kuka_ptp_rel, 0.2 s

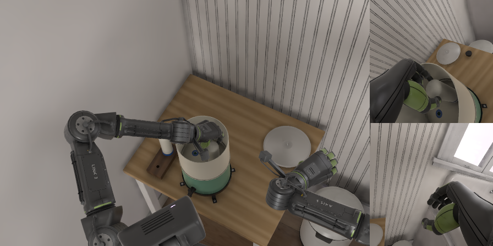R joints 115 53 -97 138 48 -108 122, 460 -233 495, 53 -3 -85, 64 -64 42, 31, tips 15 24 125, 21 70 125, 4 70 125, -13 70 122, -27 72 109. L joints 117 37 -129 110 72 -35 52, 499 104 310, -1 1 -100, -84 54 1, 23, tips 15 -21 124, 15 -73 125, 6 -45 63, -10 -42 56, -22 -41 51. Torso joints 471. Base. Camera -187 -221 1771, 44 26 -86, 36 -93 -10

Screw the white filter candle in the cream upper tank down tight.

R: PTP_REL {A1 -0.20, A2 -0.04, A3 -0.17, A4 0.10, A5 -0.26, A6 -0.01, A7 0.21}
R: GRIP(31.5)
L: PTP_REL {A1 -2.42, A2 2.28, A3 2.12, A4 -3.42, A5 15.32, A6 3.61, A7 -26.65}
L: GRIP(7.7)
SET_torso({t1 1.8})
